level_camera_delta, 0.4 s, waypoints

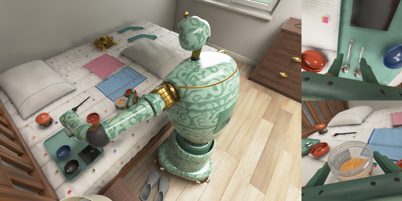R -214 874 721, -94 31 17, 18 0 98, 110. L -429 859 444, -12 99 11, -70 -1 -71, 44. Base. Camera 923, 2 76 65, 100 -2 0

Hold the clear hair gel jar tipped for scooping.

R505500499500500500458 L500500500
